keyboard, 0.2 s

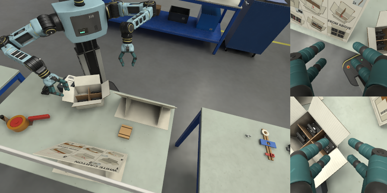R -464 797 573, 47 86 -19, -45 5 -89, 34, tips 19 -25 131, 19 25 131, -19 25 131, -19 -25 131. L -63 697 761, 4 91 -42, -100 0 -10, 49, tips 19 33 131, 19 -33 131, -19 -33 131, -19 33 131. Base. Camera 1835, 6 81 58, 100 -8 0

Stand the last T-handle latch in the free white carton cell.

R> a18 f11 w2 i3 e9 l4
